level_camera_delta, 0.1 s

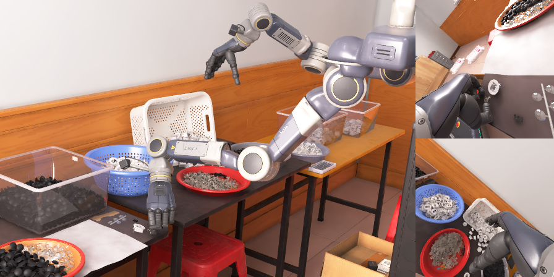R 70 353 1921, 0 100 0, -81 0 59, 96, tips 15 -12 123, 21 106 124, 4 106 125, -13 107 122, -28 104 102. L -103 721 1523, 0 100 -3, -9 3 100, 12, tips 18 -28 106, 17 -66 108, 6 -44 74, -10 -40 67, -21 -39 60. Camera 717, 2 28 96, 100 -7 0

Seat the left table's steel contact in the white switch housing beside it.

R500500500500500500500 L499501500500500500501t500500501i499500500m499500500r500500500l501500500
